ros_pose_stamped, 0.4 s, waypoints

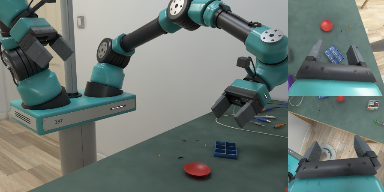R 436 -296 254, 55 41 -73, 55 -83 -5, 94. L 746 4 108, -23 -76 -60, -96 29 1, 70. Camera 1066 -611 311, -69 68 -23, 70 71 0
right_pose: {position: {x: 0.4355, y: -0.2959, z: 0.2543}, orientation: {x: -0.893, y: -0.257, z: -0.346, w: 0.129}}
right_gripper: {position: 0.0940}
left_pose: {position: {x: 0.7463, y: 0.0044, z: 0.1077}, orientation: {x: 0.536, y: -0.717, z: 0.262, w: 0.360}}
left_gripper: {position: 0.0698}

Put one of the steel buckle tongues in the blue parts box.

finished: true
